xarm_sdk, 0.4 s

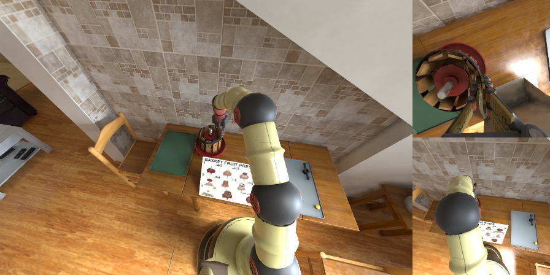R 680 155 969, -6 -11 -99, -40 -91 12, 1. Base. Camera 55 201 1749, 61 5 -79, 9 -100 0
arm.set_servo_cartesian([679.8, 155.3, 968.9, 172.9, 0.3, -24.1])
arm.set_gripper_position(9)
base.move(0.0, 0.0, 0.0)

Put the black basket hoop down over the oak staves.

arm.set_servo_cartesian([680.2, 155.1, 968.8, 172.9, 0.4, -24.1])
arm.set_gripper_position(107)
